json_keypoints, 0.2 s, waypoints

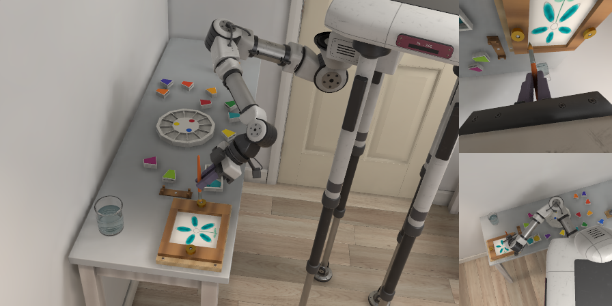R 421 508 142, 57 41 -71, -59 80 -1, 9. Base. Camera -74 1442 1099, 32 -71 -63, -89 -44 5
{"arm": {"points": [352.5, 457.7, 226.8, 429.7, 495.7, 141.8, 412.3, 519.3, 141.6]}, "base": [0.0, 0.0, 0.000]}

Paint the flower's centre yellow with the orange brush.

{"arm": {"points": [343.1, 495.8, 220.4, 412.9, 545.0, 135.5, 399.3, 559.9, 135.4]}, "base": [0.0, -0.2, 0.000]}
